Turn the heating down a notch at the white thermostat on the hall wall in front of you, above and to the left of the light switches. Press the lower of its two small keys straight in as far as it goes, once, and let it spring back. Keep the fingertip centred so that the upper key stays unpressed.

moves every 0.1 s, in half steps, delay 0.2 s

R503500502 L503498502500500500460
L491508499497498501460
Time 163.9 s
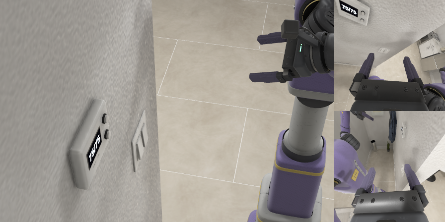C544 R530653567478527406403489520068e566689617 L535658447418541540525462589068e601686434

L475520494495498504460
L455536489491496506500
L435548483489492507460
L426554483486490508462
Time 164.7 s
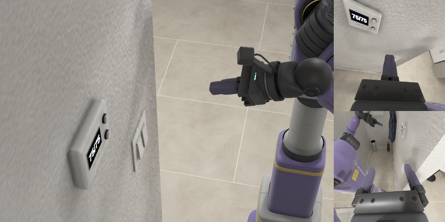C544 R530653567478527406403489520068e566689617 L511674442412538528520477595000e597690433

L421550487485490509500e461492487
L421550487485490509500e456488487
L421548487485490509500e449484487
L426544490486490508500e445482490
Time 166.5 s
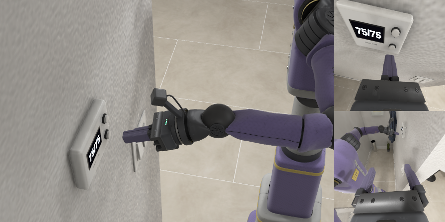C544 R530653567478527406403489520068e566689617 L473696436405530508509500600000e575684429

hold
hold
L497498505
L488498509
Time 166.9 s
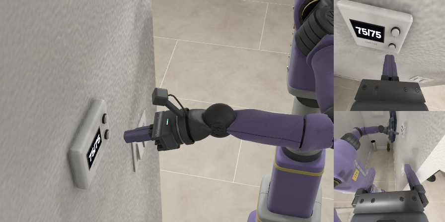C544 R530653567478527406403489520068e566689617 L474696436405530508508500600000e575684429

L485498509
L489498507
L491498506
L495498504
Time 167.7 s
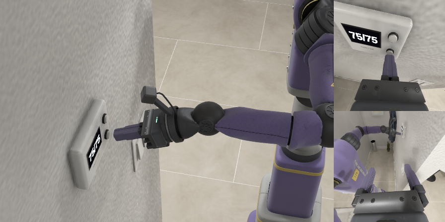C544 R530653567478527406403489520068e566689617 L468697438405530508509500600000e570682429

L501496503
L501496503
L501498503
L501498503
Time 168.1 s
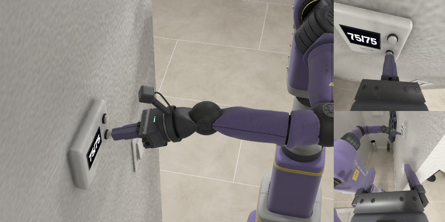C544 R530653567478527406403489520068e566689617 L468696438405530508509500600000e569682429

L501498503
L501498503
L501496503
L501496503
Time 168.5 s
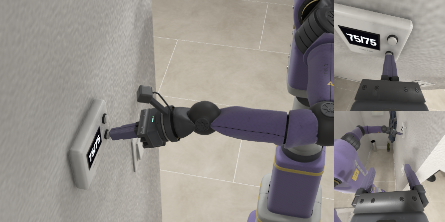C544 R530653567478527406403489520068e566689617 L467697438405530508508500600000e569682429

L499498502
L498498503
L498498503
L498498503
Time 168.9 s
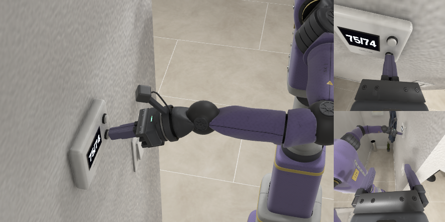C544 R530653567478527406403489520068e566689617 L466696438405530508508500600000e567681430

L498498503
L496498502
L501498503
L509498501
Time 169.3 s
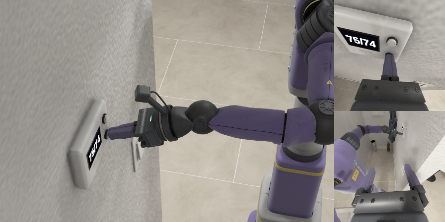C544 R531653567478527406403489520068e566689617 L466696438405530508508500600000e566681430

L523498498
L536498494
L542496493
L536496494
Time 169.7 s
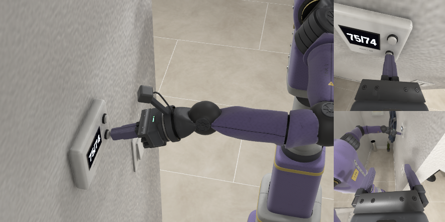C544 R529653567478527406403489520068e566689617 L469697438405531508508500600000e571683429

L522498499
hold
hold
hold
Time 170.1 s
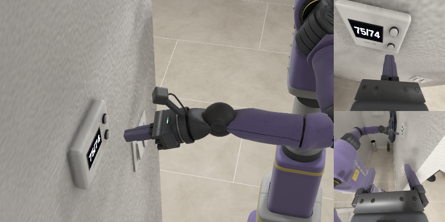C544 R530653567478527406403489520068e566689617 L474696437405530508508500600000e575684429

hold
L506496501
L513496498500500500540
L534498495500500500540e522516502
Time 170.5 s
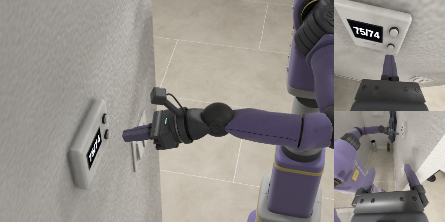C544 R530653567478527406403489520068e566689617 L473696437405530508508500600000e575684429

L556498490500500500540
L580498484500500500540
L590498480500500500540
L575498485
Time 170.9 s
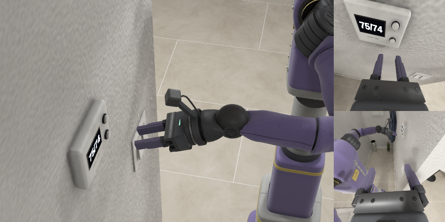C544 R530653567478527406403489520068e566689617 L484696434405531508508500600042e586688430

L549498493
L523498498
hold
hold
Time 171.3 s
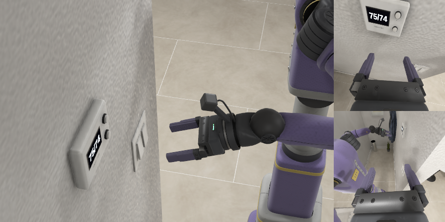C544 R530653567478527406403489520068e566689617 L496696432405530508508500600068e596689433

hold
L506498501
hold
hold
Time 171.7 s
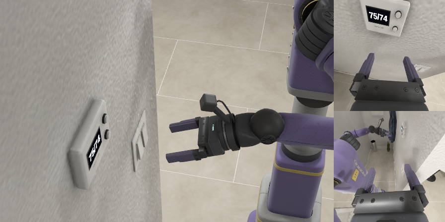C544 R530653567478527406403489520068e566689617 L495696432405531508508500600068e596689433

hold
hold
hold
hold
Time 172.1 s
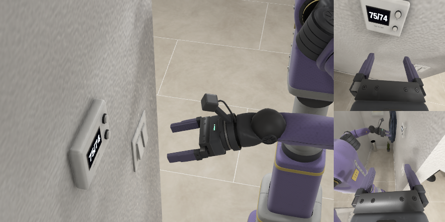C544 R530653567478527406403489520068e566689617 L495696432405531508508500600068e596689433

hold
hold
hold
hold
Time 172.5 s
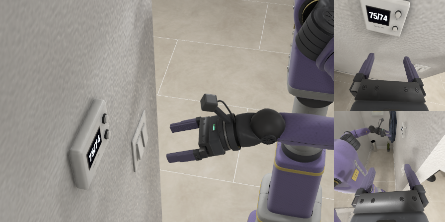C544 R530653567478527406403489520068e566689617 L495696432405531508508500600068e596689433

hold
hold
hold
hold
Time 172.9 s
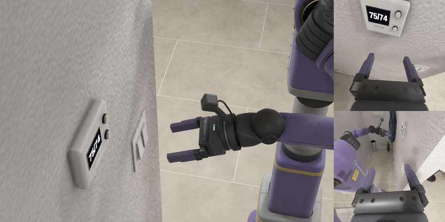C544 R530653567478527406403489520068e566689617 L495696432405531508508500600068e596689433

done
